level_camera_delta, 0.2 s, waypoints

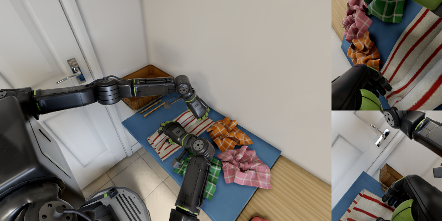R -34 613 430, -36 84 40, -57 -54 63, 31, tips 15 24 124, 21 69 126, 4 70 125, -12 70 121, -28 72 109. L 125 617 567, 12 82 56, -61 -38 69, 31, tips 15 -24 124, 21 -69 125, 4 -69 126, -12 -70 122, -27 -71 109. Base. Camera 669, -3 72 69, 100 4 0

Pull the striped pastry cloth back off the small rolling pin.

R499500500499500499501t500500500m500500501r500499500l500500500 L498500500499499501501t500500500i500499501m500500500r500501499l499500501 B500500500
